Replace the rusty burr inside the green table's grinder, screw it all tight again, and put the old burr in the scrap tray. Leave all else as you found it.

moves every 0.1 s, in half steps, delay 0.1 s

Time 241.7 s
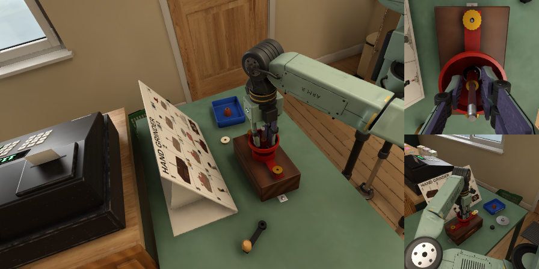C544 R521633376500600500595500530028e588590319

hold
R500496500
R500480500
R500458500
R500428500
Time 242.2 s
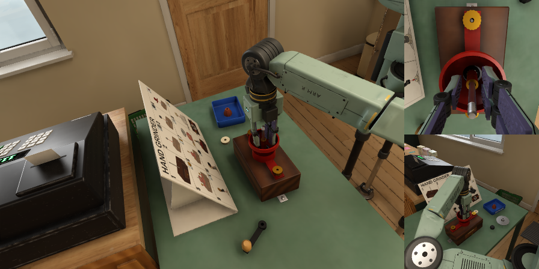C544 R521631376500600500595500530027e588589319

R501406506
R504410527e481470529
R508430552e464484531
R514462582e457484535
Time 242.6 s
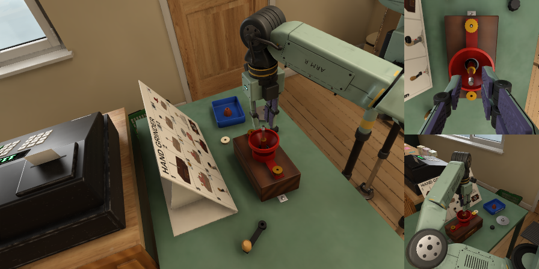C544 R522614378500600500595500530027e587583324

R517494603e449492536
R519522611e439506534
R518542609e439514534
R517554603e432528534
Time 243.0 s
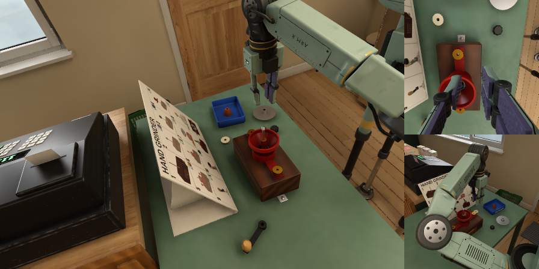C544 R525611398500600499595500530027e577582331

R518562596e437528535
R515572590e444524536
R515578589e437538540
R512580583e435544541
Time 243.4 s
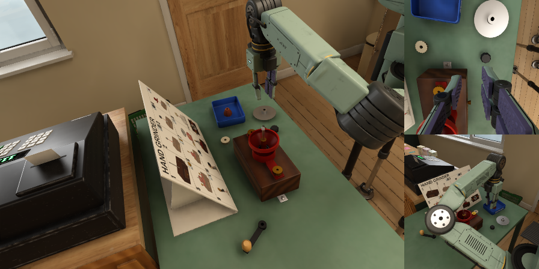C544 R529624418500600499595500530027e564586339

R513586581
R514586573
R513586567
R507572550
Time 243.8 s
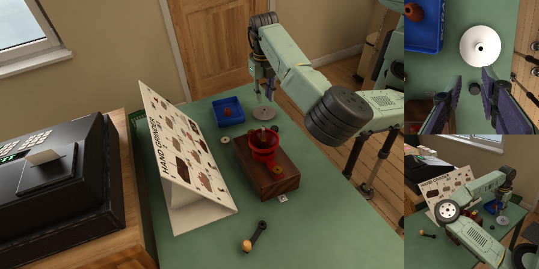C544 R531641435500600499595500530027e552593349

R503548530
R502524513
R502508504
hold
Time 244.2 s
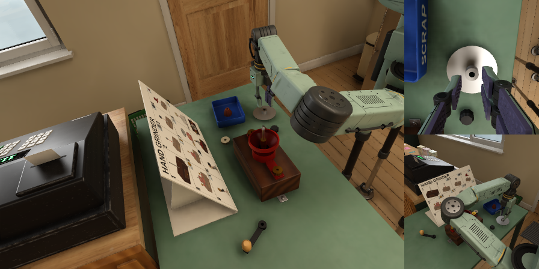C544 R533652443500600499595500530027e547596354

hold
R499520498500500500515
R500540500
R500542500
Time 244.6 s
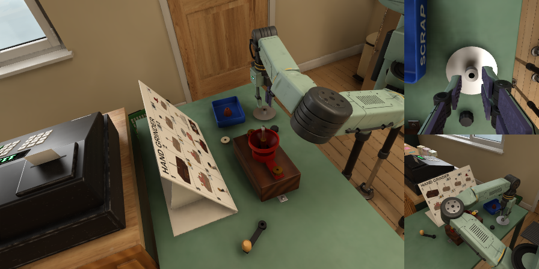C544 R533654443500600500595500530028e547597354

R500534500
R500520500
hold
hold
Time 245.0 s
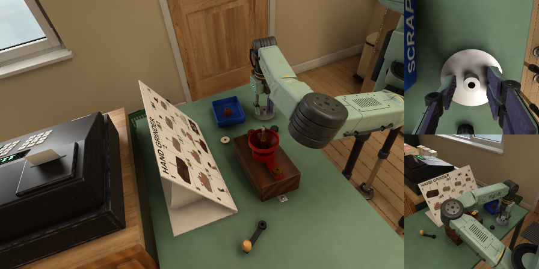C544 R533661443500600500595500530042e546599354

hold
R499500498500500500460
R500500500500500500460
R500500500500500500460
R500500500500500500464
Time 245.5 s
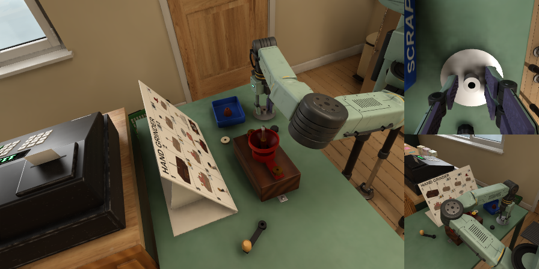C544 R533661443500600500595500530033e546600353

hold
hold
hold
hold
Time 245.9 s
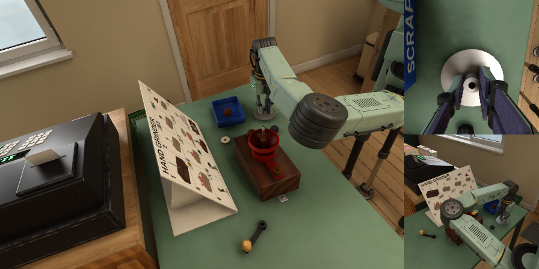C544 R533661443500600500595500530021e546600353

hold
hold
R498490496
R497474490
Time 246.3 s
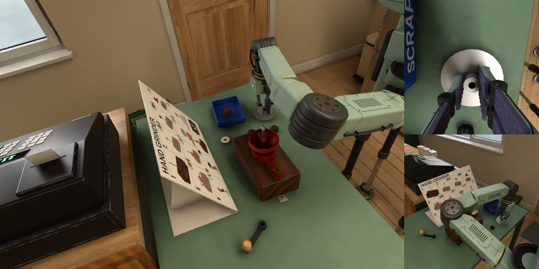C544 R533661443500600500595500530020e546600353

R496450478
R495428462
R491416446
R490410438
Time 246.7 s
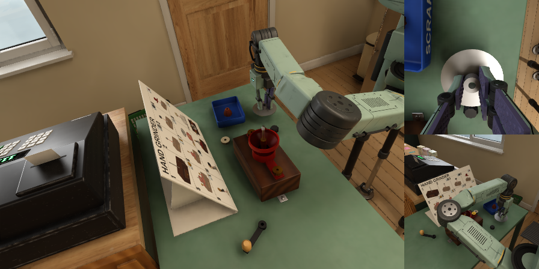C544 R532649437500600500595500530020e550596349

R489412432
R487414428
R487418424
R484420418
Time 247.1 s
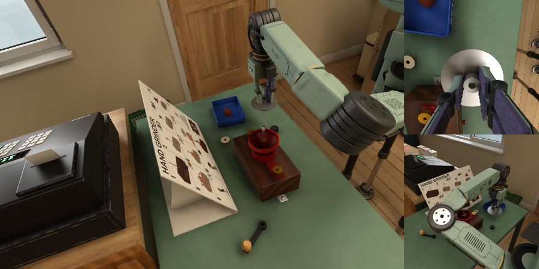C544 R529631422500600500595500530020e559591340

R485428416
R485432411
R485440405
R482448400
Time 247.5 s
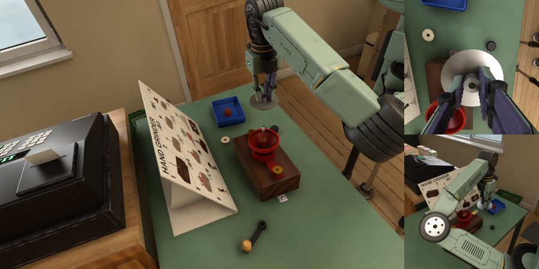C544 R526616404500600500595500530020e567589333

R480462396
R482476395e543506465
R485494410e543502470
R488510435e538498477
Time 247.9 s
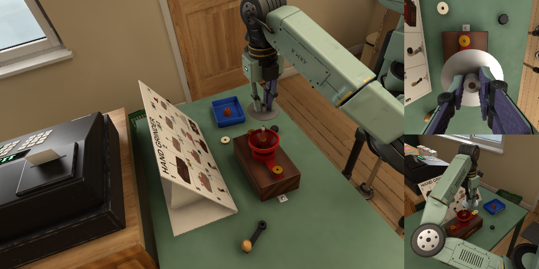C544 R523609383500600500595500530020e576591326

R493514463e527496487
hold
hold
hold
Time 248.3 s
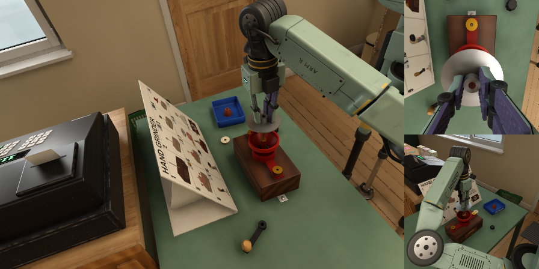C544 R522611376500600500595500530020e581590322

R498510501
R500518500
R499524498
R499524498
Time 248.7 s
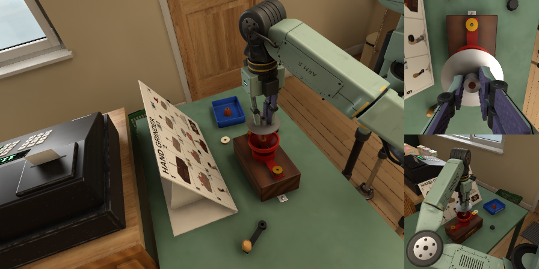C544 R521614376500600500595500530020e581591322

R500524500
R500528500
R500540500
R500550500e512512488
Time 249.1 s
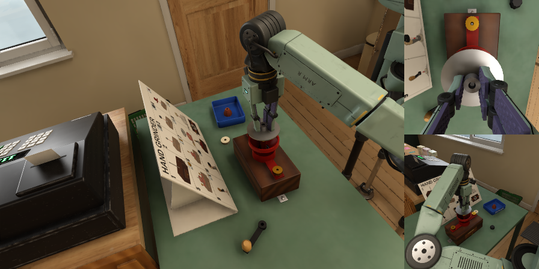C544 R521619376500600500595500530020e582594320

R501544502e518498491
R500530500e518490496
R500512500e509492500
R500504500
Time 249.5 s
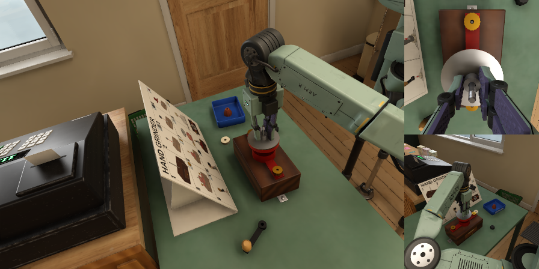C544 R521628376500600500595500530020e584595318

hold
hold
R500498500500500500530
hold
R500496500
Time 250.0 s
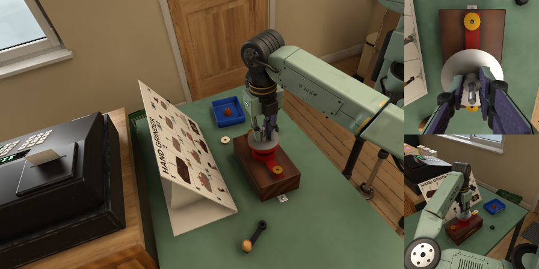C544 R521628376500600500595500530023e585594318

R500494500
R500484500
R500468500
R495440504
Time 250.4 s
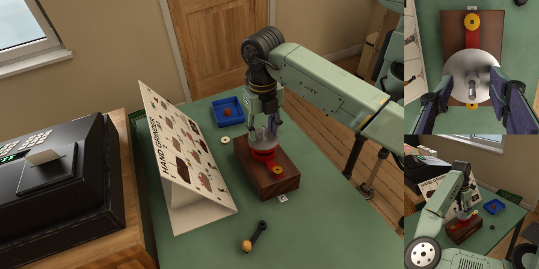C544 R521625376500600500595500530050e585593319

R489422514
R477436529
R466464544
R454504556
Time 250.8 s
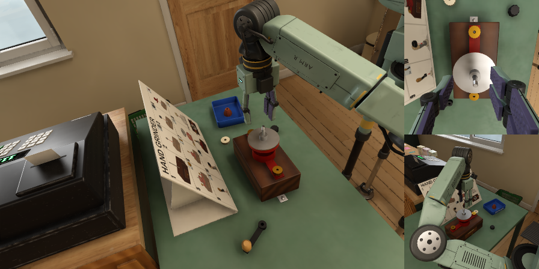C544 R518612381500600500595500530050e581587324

R446536567
R447562564
R449574560
R454582556
